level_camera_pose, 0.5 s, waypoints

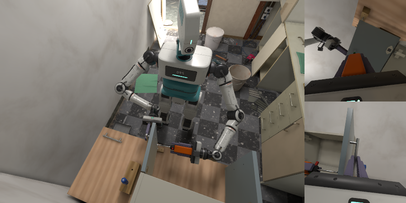R -80 929 354, -17 -27 -95, -98 -1 18, 11. L 72 990 312, -98 -1 21, -18 50 -85, 42. Base. Camera 1187, -5 83 56, 100 6 0
R480732338483473405402499518011 L518747328402499521482550415042 B500500500

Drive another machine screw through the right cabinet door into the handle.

R483732339487474404401500513000 L516747330403499522480550416032
